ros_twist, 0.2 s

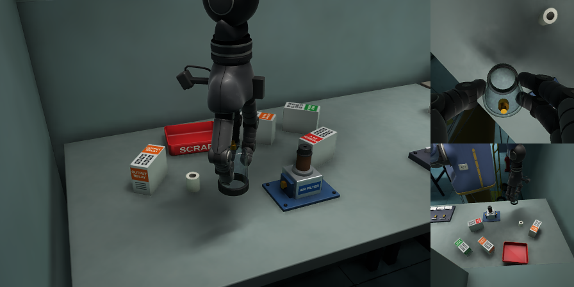R 508 226 140, -1 -2 -100, 55 -84 1, 39, tips 0 -32 176, 15 30 178, -15 30 178. Camera 85 582 482, 70 -53 -48, -61 -79 -1

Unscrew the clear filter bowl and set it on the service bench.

twist: {linear: {x: -0.001, y: 0.023, z: -0.148}, angular: {x: -0.01, y: -0.01, z: -0.70}}
gripper: {position: 0.025}
thumb: {thumb_x: 0.000, thumb_y: 0.000, thumb_z: 0.000}
index: {index_x: 0.000, index_y: 0.000, index_z: 0.000}
middle: {middle_x: 0.000, middle_y: 0.000, middle_z: 0.000}
